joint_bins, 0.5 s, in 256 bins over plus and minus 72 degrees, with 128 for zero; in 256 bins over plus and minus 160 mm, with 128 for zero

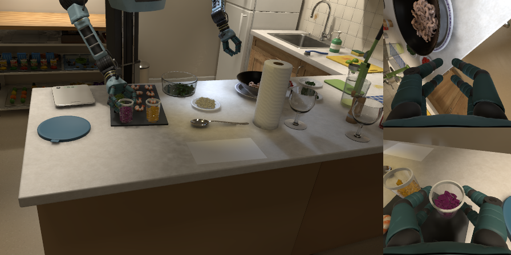R joints 67 70 -121 82 -39 -32 -123, 541 -511 986, 84 -21 -50, -24 -97 0, 50, tips 19 -33 131, 19 34 131, -19 33 131, -19 -32 131. L joints 70 70 -96 118 34 -59 77, 511 307 1073, 57 12 -81, -80 -13 -58, 15, tips 19 16 131, 19 -15 131, -19 -16 131, -19 15 131. Torso joints 913. Base. Camera 1503 -1306 1570, -54 70 -47, 76 65 9

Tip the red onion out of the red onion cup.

135 135 128 137 135 130 117 80 128 128 128 128 129 129 128 128 128 128 128 128 128 128 128 128 128 128 128 33 128 128 128 128 128 128 128 128 128 128 128 128 128 128 128 128
